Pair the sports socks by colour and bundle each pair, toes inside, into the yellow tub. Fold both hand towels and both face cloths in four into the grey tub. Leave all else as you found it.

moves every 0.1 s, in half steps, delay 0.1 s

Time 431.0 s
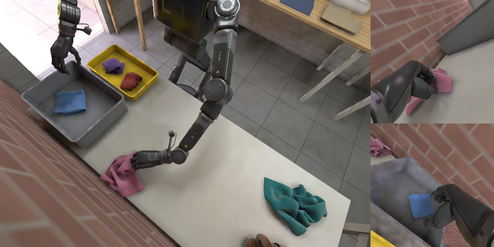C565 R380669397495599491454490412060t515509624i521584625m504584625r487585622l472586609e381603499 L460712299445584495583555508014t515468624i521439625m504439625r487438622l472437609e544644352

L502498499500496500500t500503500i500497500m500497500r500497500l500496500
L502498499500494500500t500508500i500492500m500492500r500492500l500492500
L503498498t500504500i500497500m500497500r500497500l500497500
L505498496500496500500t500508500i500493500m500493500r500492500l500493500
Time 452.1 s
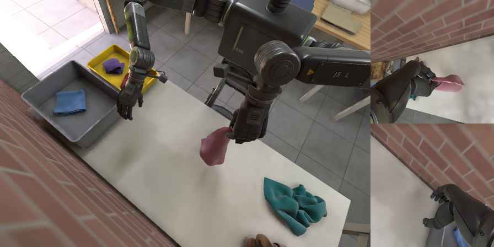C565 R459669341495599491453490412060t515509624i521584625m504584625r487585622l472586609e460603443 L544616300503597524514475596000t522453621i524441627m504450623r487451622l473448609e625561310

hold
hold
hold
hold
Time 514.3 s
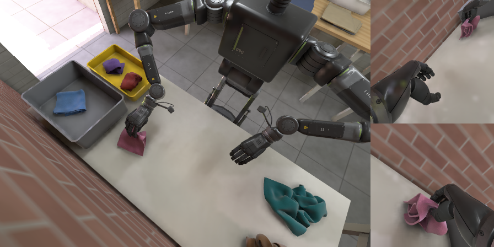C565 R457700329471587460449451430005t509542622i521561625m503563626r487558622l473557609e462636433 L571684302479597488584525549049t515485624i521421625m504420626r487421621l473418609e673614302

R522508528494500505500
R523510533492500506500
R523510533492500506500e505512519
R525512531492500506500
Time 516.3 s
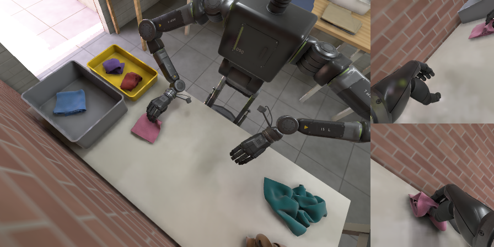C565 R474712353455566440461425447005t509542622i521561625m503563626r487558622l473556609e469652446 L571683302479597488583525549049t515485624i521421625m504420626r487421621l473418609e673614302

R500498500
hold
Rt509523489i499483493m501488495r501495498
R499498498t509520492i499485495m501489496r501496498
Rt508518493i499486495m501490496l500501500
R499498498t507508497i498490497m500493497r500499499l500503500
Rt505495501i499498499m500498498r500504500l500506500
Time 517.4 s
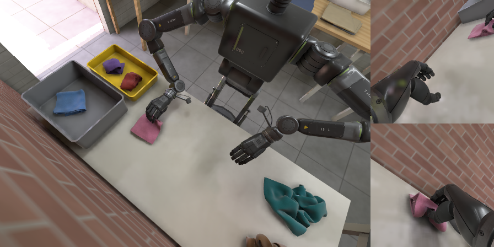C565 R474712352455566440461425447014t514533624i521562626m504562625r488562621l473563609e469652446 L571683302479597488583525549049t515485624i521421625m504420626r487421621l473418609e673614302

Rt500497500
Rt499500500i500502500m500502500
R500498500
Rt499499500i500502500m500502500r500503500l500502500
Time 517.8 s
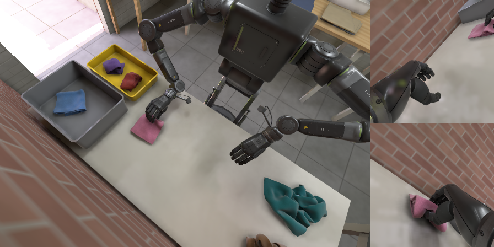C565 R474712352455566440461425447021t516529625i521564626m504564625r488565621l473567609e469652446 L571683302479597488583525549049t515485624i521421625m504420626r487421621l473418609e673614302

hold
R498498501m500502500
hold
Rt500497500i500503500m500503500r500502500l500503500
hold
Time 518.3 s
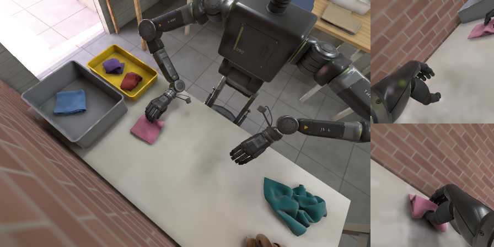C565 R474712352455566440461425447024t515527625i521566626m504567625r488568621l473569609e469652446 L571683302479597488583525549049t515485624i521421625m504420626r487421621l473418609e673614302

R500498500r500502500
hold
R501498502t500499500m500501500l500501500
R505498506
R510498515i500501500r500501500
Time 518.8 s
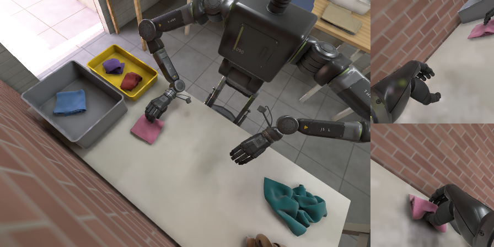C565 R474712352455566440461425447030t515524625i521569626m504570625r487570621l473572609e469652446 L571684302479597488583525549049t515485624i521421625m504420626r487421621l473418609e673614302

R516498523
R522498528t500499500m500501500l500501500
R526498533e503500513
R526500536t500499500i500501500r500501500e503500513
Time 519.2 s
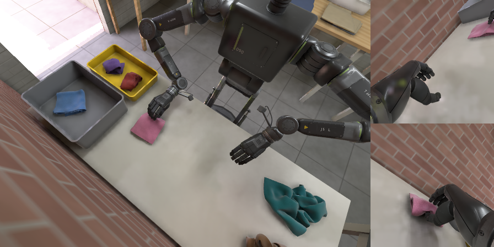C565 R478711357455566440461425447032t515524625i521570626m504570625r487571621l473573609e469652449 L571683302479597488583525549049t515485624i521421625m504420626r487421621l473418609e673614302

R525498534e503500513
R524498530t500499500l500501500
R520498525
R515494519t500498500i500501500m500501500r500501500l500501500
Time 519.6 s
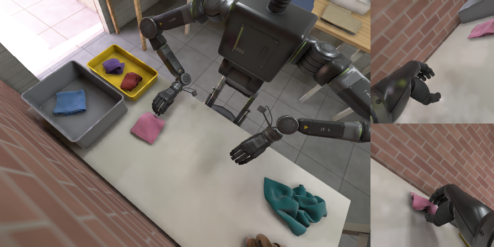C565 R483711364455566440461425447033t515523625i521571626m504571625r487572621l473573609e469652452 L571684303479597488583525549049t515485624i521421625m504420626r487421621l473418609e673614302

R510488513503500498500
R507480509508500494500i500502500m500502500r500502500l500502500
R503470508511500491500r500501500
R502460506514500489500t501499500m500502500r500501500
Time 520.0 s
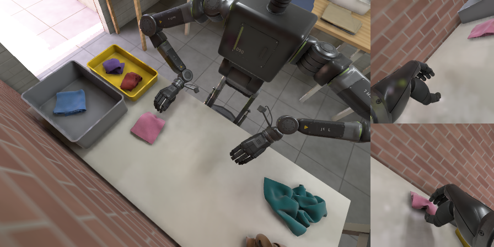C565 R485709367457570442459428444036t514521625i521572626m504572625r487573622l473575609e469651454 L571683303479597488583525549049t515485624i521421625m504420626r487421621l473418609e673614302

R504454505516500488500
R504450505517500486500t500498500i500501500r500501500l500501500
R501452502517500486500r500501500
R497452500516500488500i500502500m500501500r500502500l500502500e489456512
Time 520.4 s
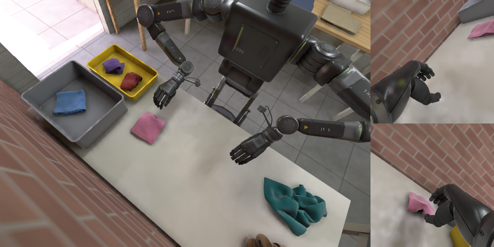C565 R486699369463579451453439436039t515520625i521574626m504574626r487574622l473576609e467643459 L571683303479597488583525549049t515485624i521421625m504420626r487421621l473418609e673614302

R493454498514500489500t500499500i500501500r500501500
R486454498513504490500t500499500i500501500m500501500r500501500
R479454499513506490500
R470452498513508490500t500499500i500501500m500501500r500501500
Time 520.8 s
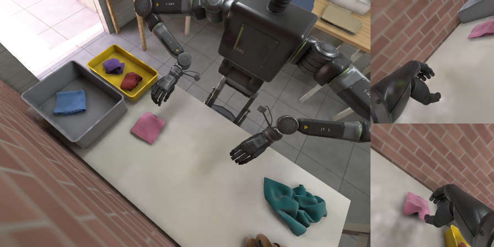C565 R484690369469587460447450432041t515519625i521575626m504575626r487575622l473578609e465635462 L571683302479597488583525549049t515485624i521421625m504420626r487421621l473418609e673614302

R463452496511510488500
R458448495511512488500t500499500i500501500m500501500r500501500l500501500
R451448496513514487500t500499500
R448448495514516489500t500498500i500501500m500501500r500501500l500502500
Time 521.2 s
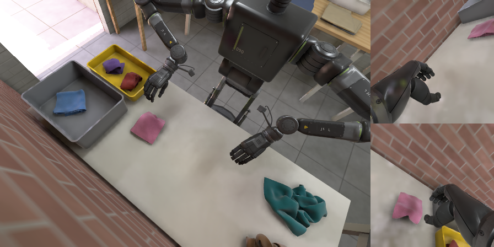C565 R477680368474592470439460432043t515518625i521576626m504576626r487576622l473578610e464627465 L571683303479597488583525549049t515485624i521421625m504420626r487421621l473418609e673614302

R442446495511516488500t500499500
R455456495508512491500
R476476499
R494494499502502499500
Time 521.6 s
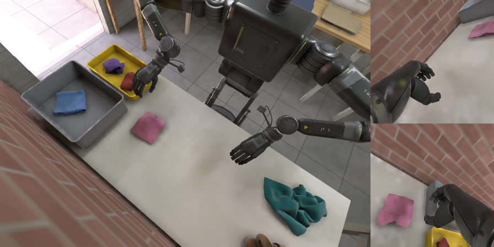C565 R467671367478595480430470435045t515517625i521577626m504577626r487577622l473580610e464621466 L571683302479597488583525549049t515485624i521421625m504420626r487421621l473418609e673614302

R500500500
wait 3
R502500499
hold
hold
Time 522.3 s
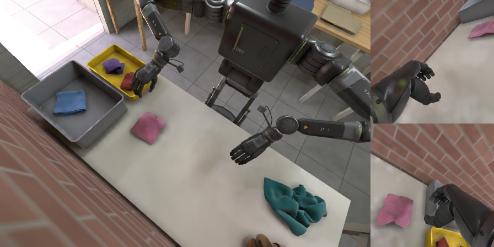C565 R467671367478596480429470436045t515517625i521577626m504577626r487577622l473580610e464621465 L571683303479597488583525549049t515485624i521421625m504420626r487421621l473418609e673614302

hold
B500498500
B500492500
B501483500
B501474500
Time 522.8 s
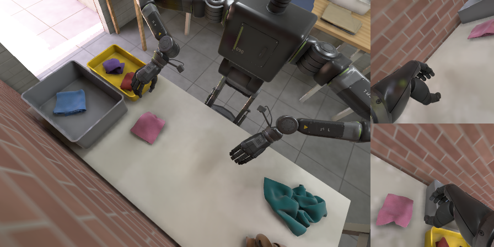C565 R466671368478596480429470436045t515517625i521577626m504577626r487577622l473580610e463621466 L571684303478597488583525549049t515485624i521421625m504420626r487421621l473418609e672614303

B502464501
B502457501
B502450501
B502445500
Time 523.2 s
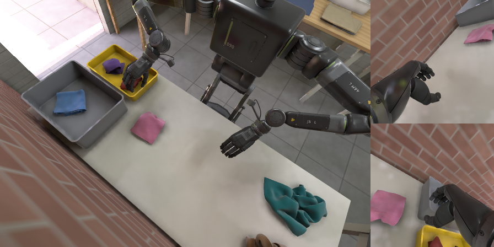C565 R454671375478596480429470436045t515517625i521577626m504577626r487577622l473580610e451621474 L559683311478597488583525549050t515485624i521421625m504420626r487421621l473418609e661614311

B503439500
B503437500
B503435501
B503433501
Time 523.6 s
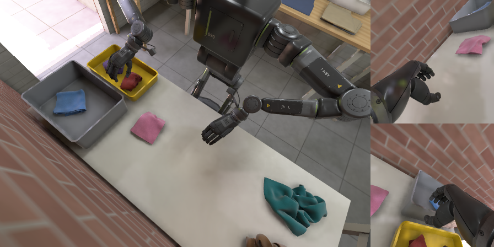C565 R434671389478596480429470436045t515517625i521577626m504577626r487577622l473580610e431621488 L539683325478597488583525549050t515485624i521421625m504420626r487421621l473418609e641614325

B503433501
B502435501
B502440501
B502443500
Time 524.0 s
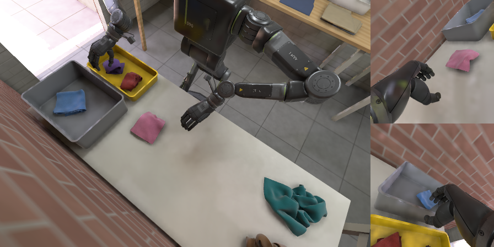C565 R411671405479596480430471435045t515517625i521577626m504577626r487577622l473580610e408621503 L516683341479597488583525550050t515485624i521421625m504420626r487421621l473418609e619614341

B502449500
B502456501
B502464501
B501472500
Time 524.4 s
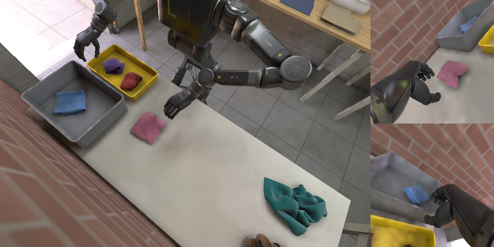C565 R393671417479596480430471435045t515517625i521577626m504577626r487577622l473580610e390621515 L498683353479597487583525550050t515485624i521421625m504420626r487421621l473418609e601614354

B501481500
B500490500
hold
hold
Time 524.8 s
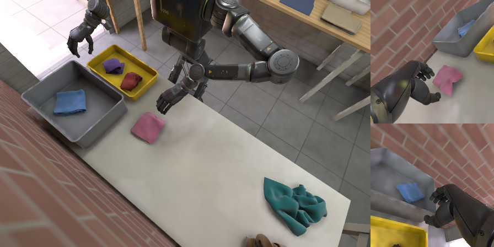C565 R386671422479596480430471435045t515517625i521577626m504577626r487577622l473580610e382621519 L490683358479597487583525550050t515485624i521421625m504420626r487421621l473418609e594614359

hold
hold
hold
hold
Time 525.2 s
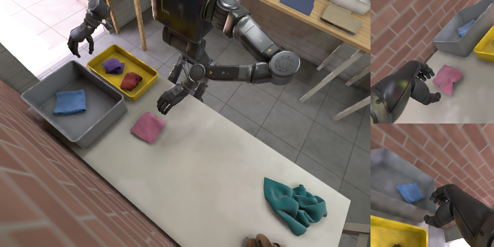C565 R387671422478596480430470435045t515517625i521577626m504577626r487577622l473580610e382621520 L491684358479597488583525550050t515485624i521421625m504420626r487421621l473418609e594614359

hold
hold
R499498493500502500500
R493500465506514501500
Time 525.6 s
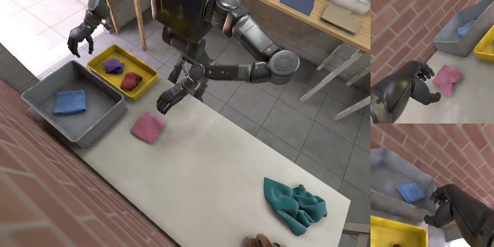C565 R386671422478596480430470435045t515517625i521577626m504577626r487577622l473580610e382621520 L491683358479597488583525550050t515485624i521421625m504420626r487421621l473418609e593614359

R487502431511526501500
R485504413514530502500
R485508413516530500500
R484508421513528500500e502510374
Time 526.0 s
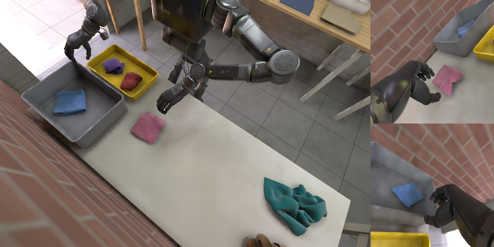C565 R384672411476596489421474445045t515517625i521577626m504577626r487577622l473580610e379625500 L491683358479597487583525550050t515485624i521421625m504420626r487421621l473418609e593614359

R487510429513526500500e510506386
R488514436510524500500e517506398
R487516439510524500500
R487518444510522500500
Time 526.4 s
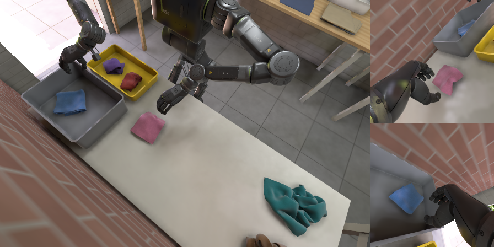C565 R381675396475597503411479459045t515517625i521577626m504577626r487577622l473580610e381627476 L491684358479597488583525550050t515485624i521421625m504420626r487421621l473418609e593614359

R489520450507518499500
R491524456506516498500
R492524463504514499500
R495526471504510499500
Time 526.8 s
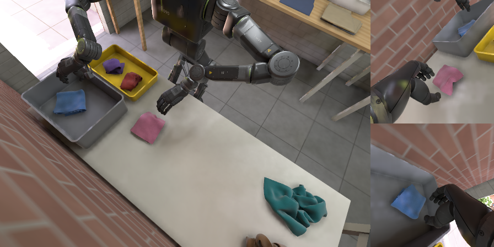C565 R379679385478597513406482471045t515517625i521577626m504577626r487577622l473580610e387629461 L491684358479597488583525550050t515485624i521421625m504420626r487421621l473418609e593614359

R496528478503508500500
R496530485503506500500
R497532492
R499542498
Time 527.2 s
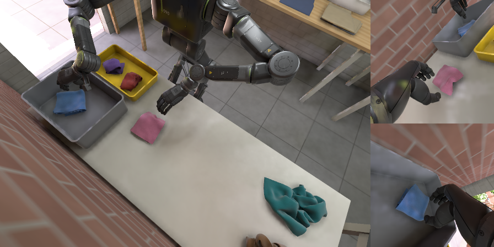C565 R378686379479596518404483476045t515517625i521577626m504577626r487577622l473580610e392632453 L491684358479597488583525550050t515485624i521421625m504420626r487421621l473418609e593614359

R500558503e509522495
R500574503
R500580503
R501576502
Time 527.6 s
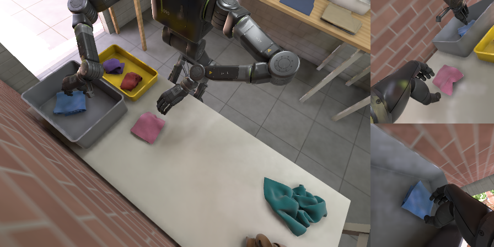C565 R378697379479596518404483477045t515517625i521577626m504577626r487577622l473580610e394637452 L491684358479597488583525550050t515485624i521421625m504420626r487421621l473418609e594614359

R500562503
R500544503
R500528503
R500518503
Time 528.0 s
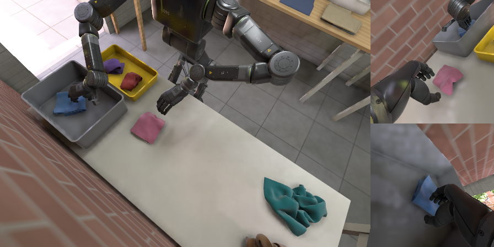C565 R378711379479596518404483477045t515517625i521577626m504577626r487577622l473580610e398644451 L491684358479597488583525550050t515485624i521421625m504420626r487421621l473418609e593614359

R500516503
R500512503
R501508502t500501500i500499500m500499500r500498500l499499500
R498502501498502501500t501506499i500496499m500498499r500493500l499493500
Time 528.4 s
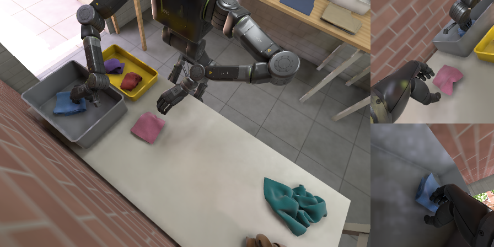C565 R378715379479596518404483477045t515517625i521577626m504577626r487577622l473580610e399646450 L491684358479597488583525550050t515485624i521421625m504420626r487421621l473418609e593614359

R496502501500502503500t500503500i500497500m500497500r500498500l500500499
R494500502498500504500t500505500i500497500m500498500r500496500l500496500e499494496
R494500502498498504500t501513497i500492499m500496499r500497500l500496500
R494500502499500506500t500503500i500496500m500496500
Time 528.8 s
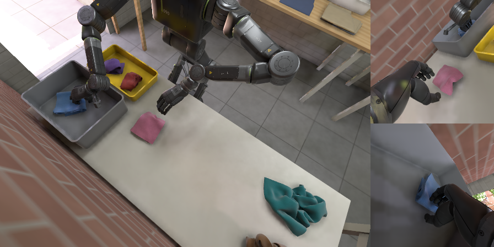C565 R378715378477596517404481477038t515521624i521574625m504574625r487573622l472577609e399646450 L491684358479597488583525550050t515485624i521421625m504420626r487421621l473418609e593614359

R494500502499500506500t500503500i500497500m500498500r500497500l500495500
R495500504498500507500t501511498i500493499m500496500r500497500l500496500
R494500502498500507500t500501500i500496500m500496500r500496500l500496500
R494500502499500506500t499501501i500496500m500496500r500496500l500496500
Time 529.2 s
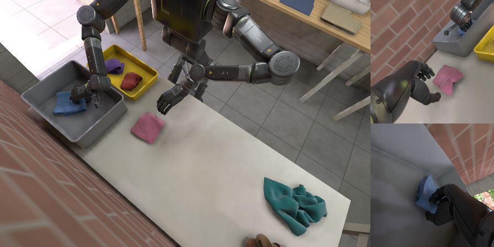C565 R376715378472595516406476477025t516530623i521569625m504570625r487568622l472570609e400646449 L491684358479597488583525550050t515485624i521421625m504420626r487421621l473418609e593614359

R496498501t499498502i500497501m500496501r500495500l500495500
R497496502i500496501m500496501r500495500
R496496501t500504500i500496500m500495500r500495500l500494500
R494496502t500505500i500494500m500494500r500495500
